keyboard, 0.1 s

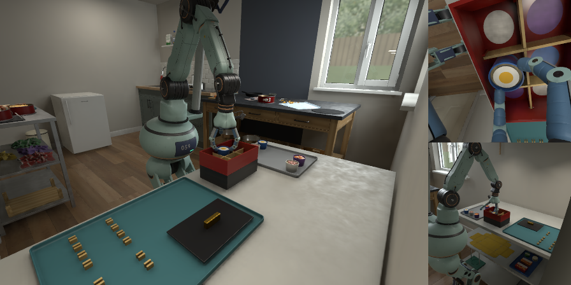R 39 294 809, -3 99 10, 7 10 -99, 106, tips 0 -111 126, 31 18 147, -31 18 147. Base. Camera 1194, 0 33 94, 100 0 0

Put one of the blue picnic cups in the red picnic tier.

> x15
